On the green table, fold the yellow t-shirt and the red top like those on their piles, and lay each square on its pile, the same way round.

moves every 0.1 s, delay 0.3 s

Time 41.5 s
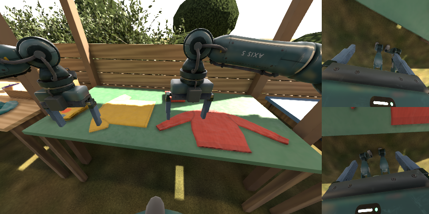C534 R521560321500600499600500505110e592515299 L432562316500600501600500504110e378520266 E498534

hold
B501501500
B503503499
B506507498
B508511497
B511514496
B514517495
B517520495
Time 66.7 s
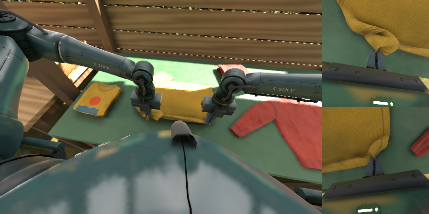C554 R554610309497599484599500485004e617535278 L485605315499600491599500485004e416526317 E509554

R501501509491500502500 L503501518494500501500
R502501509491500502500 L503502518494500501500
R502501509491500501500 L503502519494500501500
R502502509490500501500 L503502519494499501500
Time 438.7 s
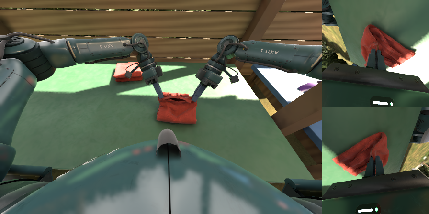C551 R534588329458583463496457410004e605532294 L500587334539582459504543590003e420535313 E503552

R501510510496500500500 L501511511495500500500
R500510509496500500500 L501510510497500500500
R500509508497500500500 L501509509497500500500
R500509508497500500500 L500509509497500500500
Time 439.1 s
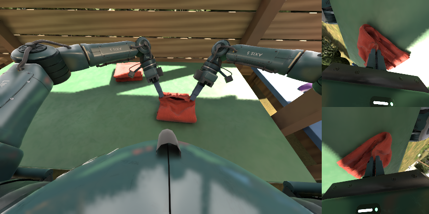C551 R534593334457578455496448414004e600536298 L500592340539578451504552585003e427539314 E503552

R501508507 L500509508498500500500
R501507506498500500500 L500508507498500501500
R500507505498500500500 L501507505498500501500
R500508506498500500500 L501507505498500500500
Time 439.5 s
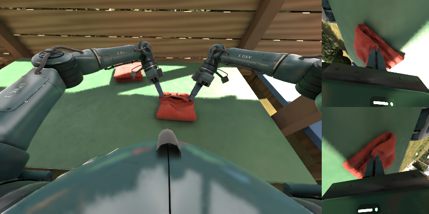C551 R534597337457576451496445417004e595539301 L500595343539576448504555583003e433543315 E503552

R500507505498500500500 L500507505498500500500
R500505504498500500500 L500506504498500500500
R500503502
L500501501
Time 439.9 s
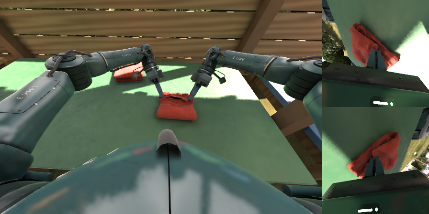C551 R534600340457575449497442418004e591542303 L501599346539574445504558581003e438545315 E503552

hold
hold
hold
hold
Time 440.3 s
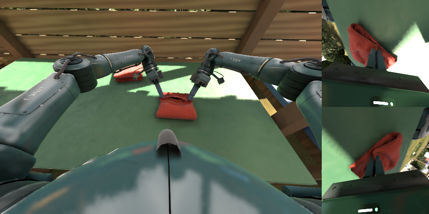C551 R534601340457574448497441419004e590542303 L501600347539574444504559581003e440546315 E503552

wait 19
R500501502501500500510 L500500501501500500510
R501501503502500500505 L500501502503500500506
R500500503503500499500 L500501503504500500500
R500500502504500499509 L500500503503500500505
R501500502504500500500 L500500503503500500500
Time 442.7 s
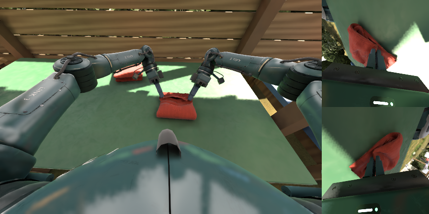C551 R534601341457574449497442418004e590542303 L501600347539574445504558582009e439546315 E503552

R500501502503500500509 L500500502504500500504
R500500503503500500500 L500500502504500500500
R500500502503500500505 L500500503503500500505
R500500502503500500500 L501500503503500500500
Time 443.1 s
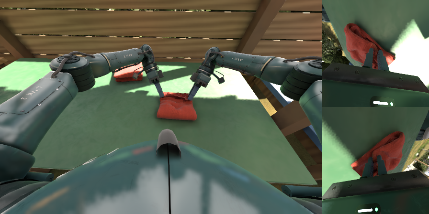C551 R535601342457577453496447415017e592541303 L501600348538577449504553584018e437545315 E503552

R500501503503500500504e501495500 L500501502503500499504
R500500503504500500500 L499501502503500499500e495496500
R500500502504500499505 L500500503503500500505
R501500502503500499500 L500499503504500500500
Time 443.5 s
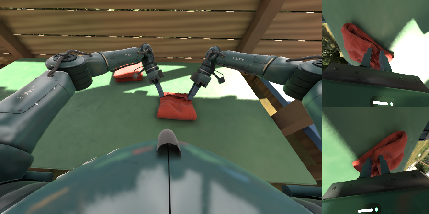C551 R535601343457579457496451413027e593540302 L501600349539580454504549587027e436544315 E503552

R500501503503500500500 L501501502503500500500
L500500502502500500500
R500500500 L500500500
hold
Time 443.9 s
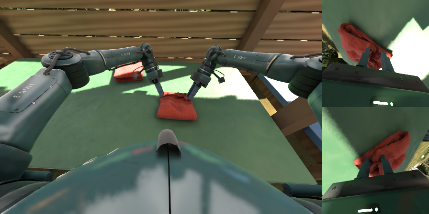C551 R535601344458582462496456410032e594538302 L501600351539582458504544590032e434542315 E503552

hold
hold
hold
hold
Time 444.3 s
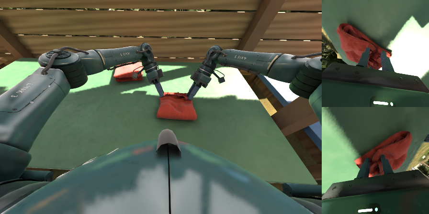C551 R535601344458582462496456410032e594538302 L501600351539582459504543590032e434542315 E503552

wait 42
R500501500501500500500 L501501500501500500500
R499501500503500500500 L501501500503500500500
R499501500504500500500 L500501500503500500500
R499500500503500499500 L500501500503500500500
R500501501503500499500 L501501501504500500500
R499502500504500500500 L501501501504500500500
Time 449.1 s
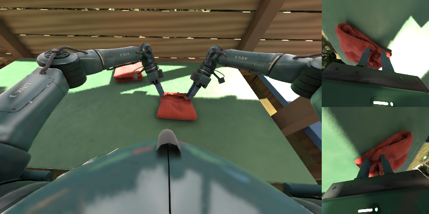C551 R534602344458583465496460409032e595538301 L501600351539583461504541591032e433542315 E503552

R499502500505500500500 L501501500504500499500
R499501500505500500500 L501501499504500499500
R499501501505500500500 L501501500505500500500
R499501501505500500500 L501501501505500500500
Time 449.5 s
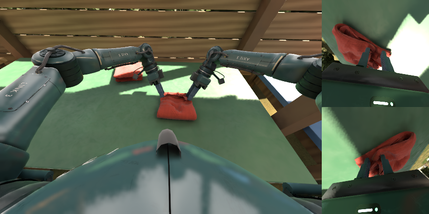C551 R534602344458586470496465406032e597537300 L501601351539585466504535594032e431541315 E503552

R499501501505500500500 L501501501505500500500
R498501502506500500500 L501501502506500500500
R498501505506500500500 L502501503506500499500
R499500508506500499500 L502501505506500499500
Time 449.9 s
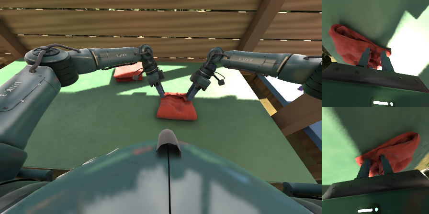C551 R534603345458588477496472404032e599536298 L502601351539588473504528596032e428540315 E503552

R499500510507500499500 L502501508506500500500
R499500512507500500500 L502501510506500500500
R500501513506500500500 L502501510506500500500
R499501513505500500500 L502501511505500500500
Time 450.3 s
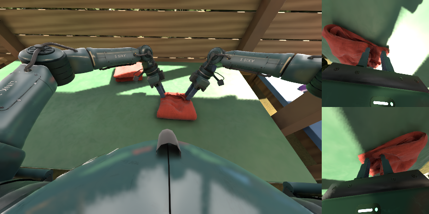C551 R533603348459590485496482402032e600536298 L503602353540590481505519598032e427539314 E503552

R499501514 L502500513504500500500
R500501516502500500500 L502501514503500499500
R500501515502500500500 L501501514
R500500513502500500500 L501501513502500500500
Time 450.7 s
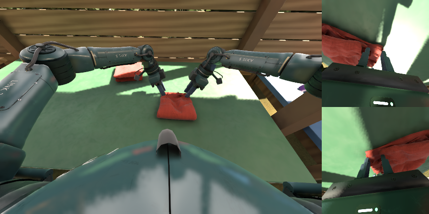C551 R533603354459591492496489401032e598536299 L503602358540591488505511599032e428538315 E503552

R501500510 L501500510
R500499508501500500500 L501499507502500500500
R500497506502500499500 L500496505
R502494504 L499494505
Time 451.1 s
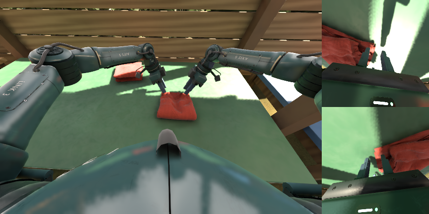C551 R533603360459591494496491400032e595537301 L504602364540591490505509600032e432540315 E503552

R502492503501500500500 L498492504501499500500
R502491503 L498491503
R502491503501500500500 L498491502501500500500
R503490502 L498491502
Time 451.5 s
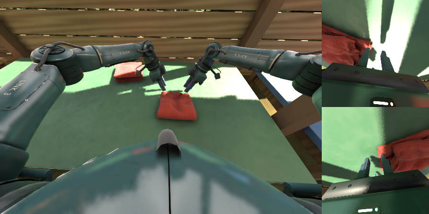C551 R533601362459591496496493400032e594536301 L503599366541591492504507600032e432539315 E503552

R503490501501500500500 L498490501501500500500
R502491500 L498491501
R501495500 L499495500
hold
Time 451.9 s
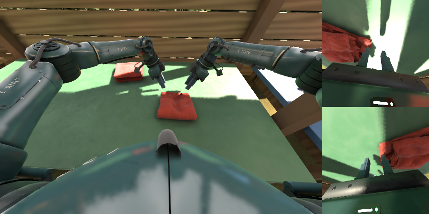C551 R534597363459591497496495400032e595534301 L503595367541591493504505600032e431536315 E503552

hold
hold
R501499499502498500500 L498499499502503500500
R503497498503495500500 L497498498503506500500
R504496497504494499500 L496497498504506500500
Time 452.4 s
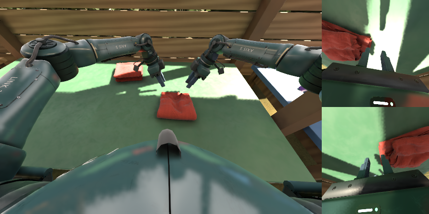C551 R535596363459591497496495400032e596534301 L502594367541591493504505600032e431536315 E503552

R504497497504494499503 L496497498504506500503
R504498497503494500500 L496497497504507500500
R504498497503493500500 L496497497504507500500
R504498497504492499500 L496497497504508500500
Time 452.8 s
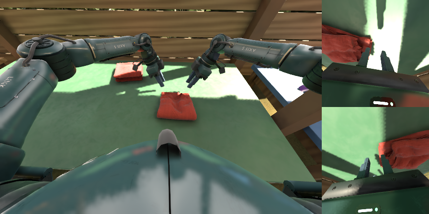C551 R536594362460592499504500400035e598533299 L501593366540592495513500599033e428535315 E503552

R505497497505492499500 L496497497504508500500
R505497496505492499500 L496497497504508500500
R504497495505492499503 L496498496505509500500
R504497496505491500500 L496498495505510500503
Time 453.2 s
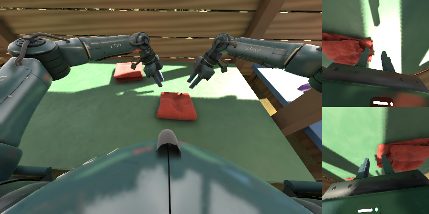C551 R538594361461592500514505401035e600533298 L499592364539592496523494597035e425534314 E503552

R503497495505490500504 L496497496506510500504
R503498494505490499500 L497498496506510500500
R503498495506490499500 L497498495506511500500
R502499495507489499500e507496494 L497499494506512500500
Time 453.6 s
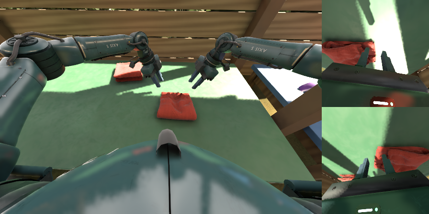C551 R540592358461592502529514405039e603532296 L497591363539592498538486591039e422533313 E503552

R501500494507489499500 L499499494506512500500
R500500494507488499500 L500500493507512500503
R500501493506488499503 L500501493507513499500e492498497
R499501492506488499500 L500500493507513499500
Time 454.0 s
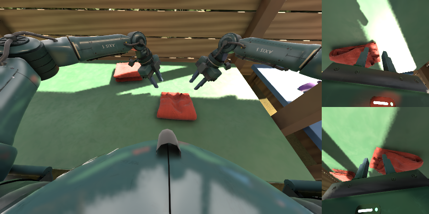C551 R541592356462592505542522412039e606531293 L496591360539592500552479583039e419533312 E503552

R499500492507488499500 L499500492507513500500
R499501492507487499500 L499501492507513500500
R499501492507487499500 L500502491507513500500
R499502492507488499500 L500502491507512500500
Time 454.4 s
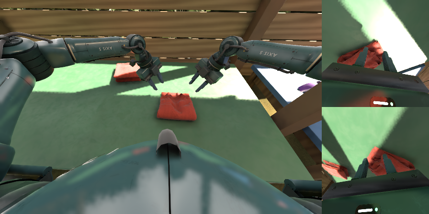C551 R540592352462592507560530426042e609532291 L496591357539592503568469566042e415533311 E503552

R499502492507488499500 L500502492507512500503
R499502492507488499500 L500502492507513500500
R499502492507489499503 L500502492507512500500
R500502492506489499500 L500502493506511500500
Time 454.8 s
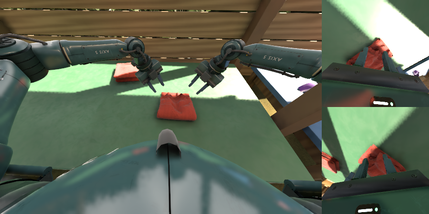C551 R540593349462592510571536440042e612533289 L496592354540592505578463551042e412533310 E503552

R499502493506489499500 L501503493506511500500
R499503494506490499500 L501503494506511500500
R499503494505490500500 L500503495505511500500
R499503495505491500500 L500502495505510500500
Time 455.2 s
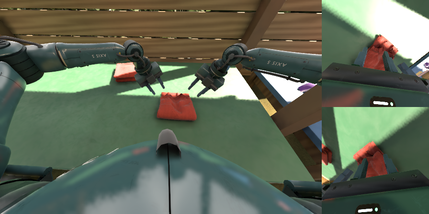C551 R540594346461591512581540457045e614534286 L496593350541591507586459532045e410534309 E503552

R499503496505492499500 L501502496505509500500
R498504496505492499500 L502504496505508499500
R497506496504492499500 L503506496505508499500
R496508497504492499500 L503508497504508500500
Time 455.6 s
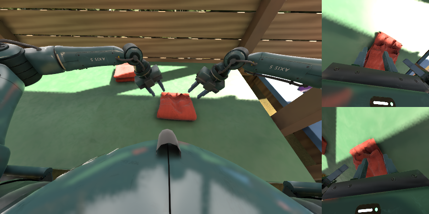C551 R539595343460590515587543475045e616535284 L497594348542590509590457512045e409535308 E503552

R495509497504493500500 L504510497504507500500
R494510498504494500500 L505511497504507500500
R495511498504494499500 L506510497504507500500
R494511498503493499500 L506510498503506500500e504501502
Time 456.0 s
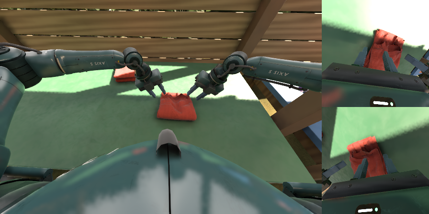C551 R537598342459590516589543488045e616537284 L498597346543590510590456499045e408537308 E503552

R495509498503494500500e498502502 L505510498503505500500
R497505499 L503505499502503500500
hold
hold
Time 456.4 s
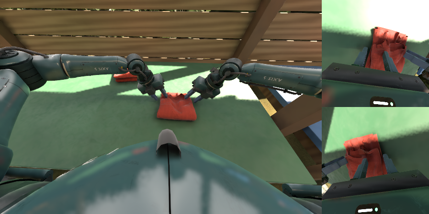C551 R535602341458589516590543498045e615538285 L500601345544589510590457489045e410538309 E503552

L500500500500500500500
hold
R501501500 L500500500
R503504500 L500503500
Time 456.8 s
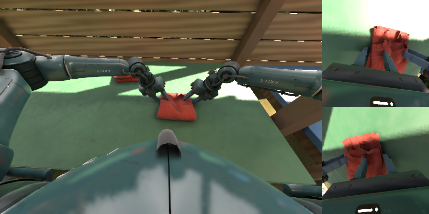C551 R535604341457589517590543499045e615539285 L501603345544589510589457487045e410539309 E503552

R504507500 L501504500
R502506501
R500503501
R499503501
L500501501
